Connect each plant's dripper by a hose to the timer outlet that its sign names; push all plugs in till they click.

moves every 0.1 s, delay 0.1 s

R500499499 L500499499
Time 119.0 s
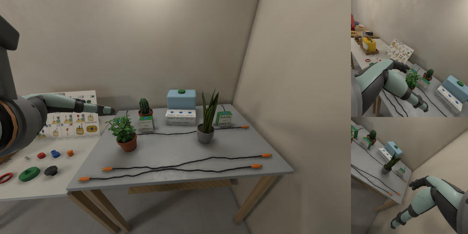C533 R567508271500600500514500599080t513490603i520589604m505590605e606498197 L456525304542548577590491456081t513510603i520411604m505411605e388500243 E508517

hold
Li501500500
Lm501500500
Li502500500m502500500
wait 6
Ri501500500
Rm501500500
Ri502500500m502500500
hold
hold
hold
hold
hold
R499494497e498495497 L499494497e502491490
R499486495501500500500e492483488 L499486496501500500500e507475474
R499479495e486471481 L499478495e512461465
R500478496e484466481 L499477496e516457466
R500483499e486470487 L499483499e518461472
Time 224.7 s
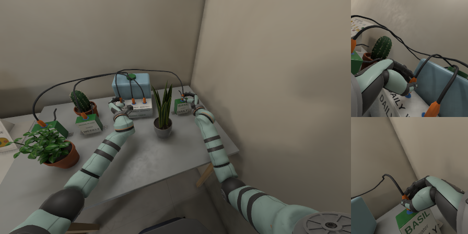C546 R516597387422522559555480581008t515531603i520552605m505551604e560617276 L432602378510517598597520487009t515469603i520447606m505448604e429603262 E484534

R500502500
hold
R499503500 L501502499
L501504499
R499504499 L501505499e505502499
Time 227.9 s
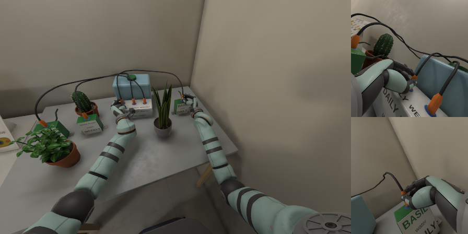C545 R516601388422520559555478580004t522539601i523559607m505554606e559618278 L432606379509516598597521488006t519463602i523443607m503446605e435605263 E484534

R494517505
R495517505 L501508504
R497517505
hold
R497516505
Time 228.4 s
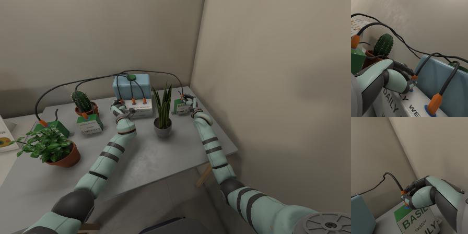C545 R516601389422519559555477580004t523539601i523559607m505554606e559618278 L432606379509516598597521488006t518463602i523444607m503446605e435605264 E484534

hold
hold
R498517504
R498518503
R498518502
R498518501
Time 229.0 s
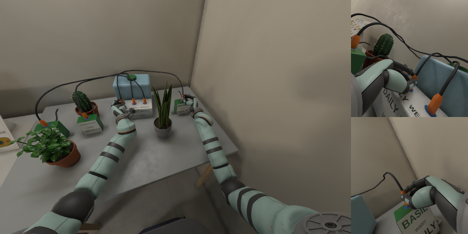C545 R516601389422519559555477580004t524540600i523559607m505554606e559618278 L433606379509516598597521487006t518463602i523444607m503446605e435605264 E484534

hold
hold
hold
hold
R496518501
hold
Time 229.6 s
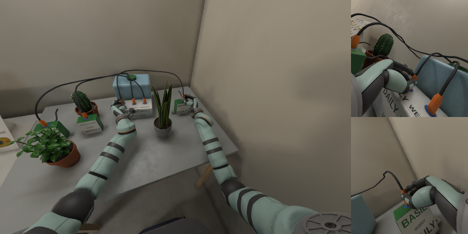C545 R516601388422519559555477580003t524541600i523560607m505554606e559618277 L433606379509516598597521488006t518463602i523444607m503446605e435605263 E484534

R495518501i492466486m499474485
R494518501
hold
hold
R494517502 L501504502499500499500
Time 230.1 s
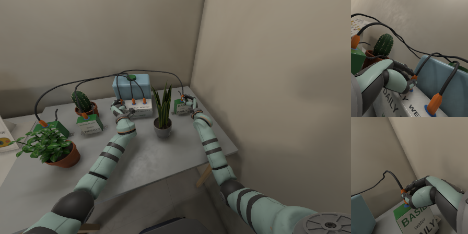C545 R516602388422519560556477580003t525542600i524561607m506555606e558618277 L432606379509516598597521488006t518463602i523443607m503446605e435605263 E484534

L500501501500500500500t501470480i493527489m501523489
L500500501t499478488i494522492m501518492
L500499500t497498499i497509497m502507497
Lt496512502i498500498m502498499
Lt497514502i499499499m502497500
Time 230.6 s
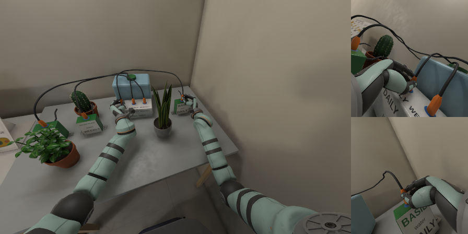C546 R516601387422519560556477580003t526542600i524561607m506555606e559618276 L432604378509516598597521488008t515467603i521445606m504447606e435606262 E484534

L500501501t497513502i499498499m501496500
Lt499507501m501497500
Lt500502500m501499500
Lt500499500
Lm500501500
hold
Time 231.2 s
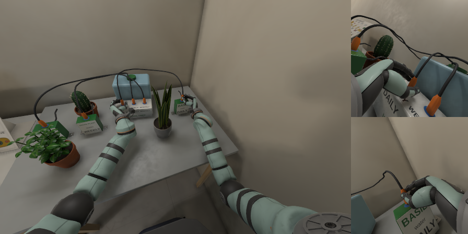C546 R516602388422519560556477580003t526542600i524561607m506555606e558618276 L433604378509516598597521488024t513479605i520443605m506442605e435606261 E484534

L499502502
L498504503
L498505503
hold
hold
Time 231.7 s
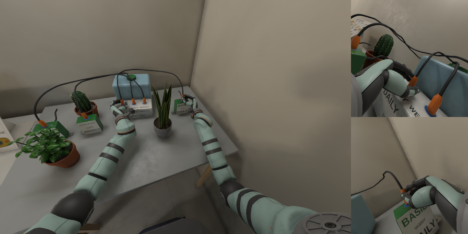C546 R516602388422519560556477580003t526542600i524561607m506555606e558618276 L432605378509516598597521488023t513478605i520443605m506443605e435606262 E484534

R497509500498500500500
R499502499500500500500t498521486i493473491m498479490
R499500499t498508496i498491498m500493497 Li501501501
R499499499t501500500i501501500m499501500
R499495499493500502500t499501499i500503500m498502500 Li500501500
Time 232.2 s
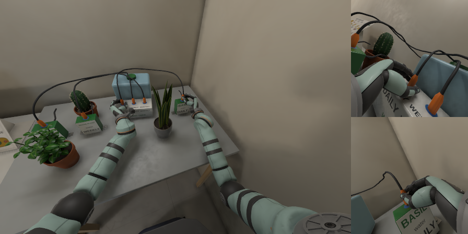C546 R517601386423519560556476579005t526539600i524560607m509554606e559618273 L433606377509517598597521487023t513478605i520443605m506443605e435605260 E484534

R501491500488501504500t499500499i500503500m499503500e501495508
R502490500488502505500t500500499i500503500m500503500e504494511
R502492500490502504500t498493501i499504499m499505500e501495509
R501495500t493487503i497499499m499503500
Rt491487504i497496499m499500500
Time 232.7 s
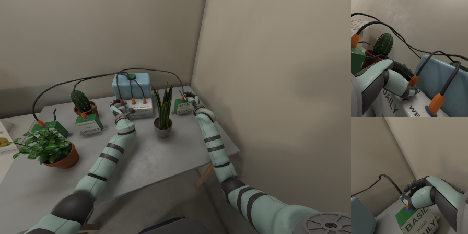C546 R517597386422524558559493581012t525537600i524564607m506559606e560617276 L433605377509516598597521488022t513478605i520444605m506443605e436606259 E484534

R500500499499500500500t491490502i497494499m500498499
Rt494494501
Rt496496500
Rt498498501i500498500m500499500
Ri500499500
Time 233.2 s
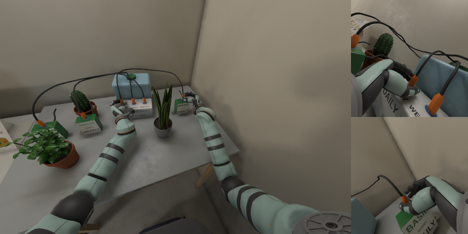C546 R517597386422525558559495581024t514522604i520559606m505558605e560617277 L433605377509516598597521488022t513478605i520443605m506443605e436606259 E484534

R500500499t499499500
R500501499
Rt499500500
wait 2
R498497500
R496494500
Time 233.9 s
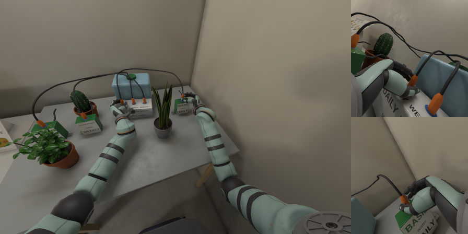C546 R517598386422525558559495581024t513521605i520558606m505558605e560617277 L433606377509516598597521488022t513478605i520443605m506443605e436606260 E484534

R496494500
R497495500
hold
hold
R500498499t500503500i500496500m500497500
Rt500505500i500494500m500495500
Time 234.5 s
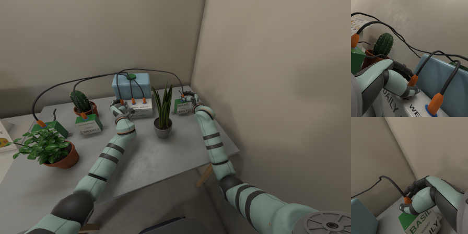C546 R516596387422525558559495581024t513521605i520558606m505558605e558616278 L433606377509516598597521488022t513478605i520443605m506443605e436606259 E484534

Rt500505500i500494500m500495500
Rt500505500i500494500m500497500 Li501500500
Rt500505500i500494500m500500499
Rt500505500i500494500
Rt500505500i499494500m500501500
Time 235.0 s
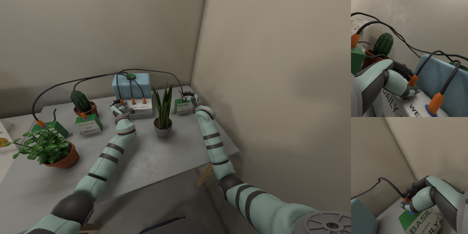C546 R516596387422525558559495581011t513528605i521550606m505554606e558616278 L433606377509516598597521488023t513478605i521443605m506443605e436606259 E484534

Rt500503499i499496499m500498500 Li499501500
Rt500507498i498494498m500495500
R499499499m500495499
Rt500507498i499494498m500496499
Rt500508498
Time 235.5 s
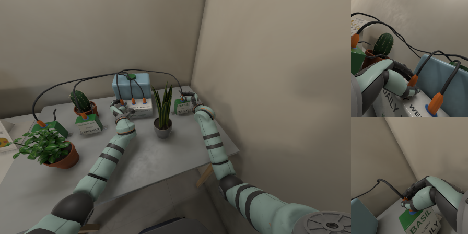C546 R516596387422525558559495581008t513529605i520548606m506552605e558616278 L433606377509516598597521488023t513478605i520443606m506443605e436606260 E484534

R499500500t501509497i499493497m500496498
Rt501510497 Li500501499
Rt501511496i498492497m499495498
hold
hold
R500500500t501516494i497490496m500493497
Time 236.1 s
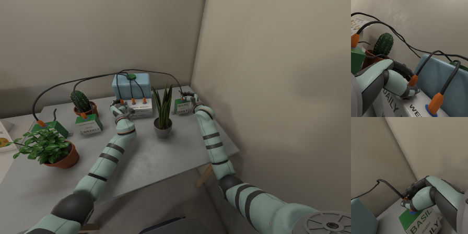C546 R516596387422525558559495581007t513530604i521547606m505551605e558616278 L433606377509516598597521488022t513478605i520443605m506443605e436606260 E484534

R500501500t502522491i496487495m500490496 Li500501500
R500502500
R500503500
hold
R500504501
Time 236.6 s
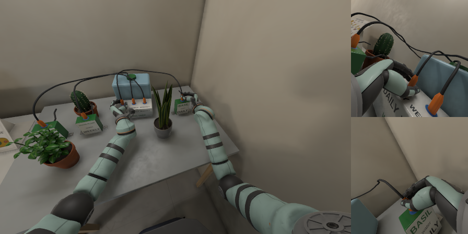C546 R516596388422524558559495581006t514531604i520548606m506551605e558616279 L433606377509516598597521488022t513478605i520443605m506443605e436606260 E484534

hold
Li499501501
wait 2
R499505500t501526488i497484493m498488495
R499507499t504538476i495477488m498482490e505500500 Li500501499
R499508499t505541471i493475486m498479488e508500501
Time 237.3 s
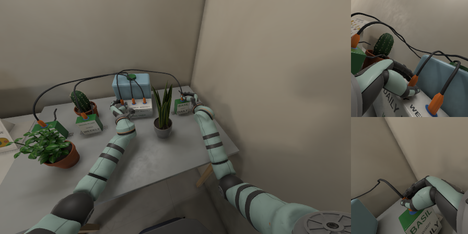C546 R516596388422524558559494581005t515531604i521548606m506551605e558616279 L433606377509516598597521488022t513478605i519443606m506443605e436606260 E484534

R499510500e506500501 Li501501499
R498511500i492474486
R498512500
R498514500
R497515501
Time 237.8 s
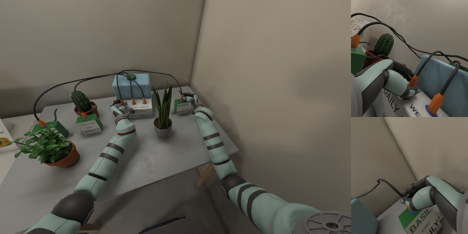C546 R516597388422523558559494581003t518534603i523549607m506552605e560616280 L433606378509516598597521488023t513478605i520443605m506443605e435606261 E484534

R497515501
hold
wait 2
Li499502500
R497514502
hold
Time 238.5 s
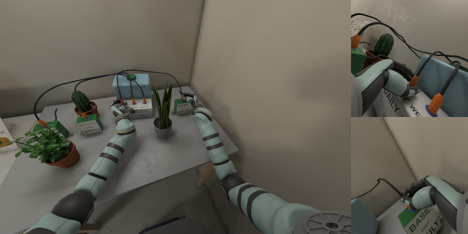C546 R515597388422522559559493581003t519536603i523550607m506552605e560616280 L432606378509516598597521488023t513478605i520443605m506443605e435606262 E484534

hold
R496515502
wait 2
R495515502 Li500502499
R494515503
R495515504
R496515504
R497515504
R498515504
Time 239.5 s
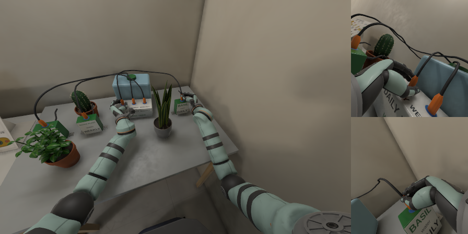C545 R515597389422522559559493581003t520536602i523550607m506552605e560616280 L432605378509516598597521488022t513478605i520443605m506443605e435606262 E484534

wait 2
R498515503
R499515502
R498515501 Li500501500
R498515500
hold
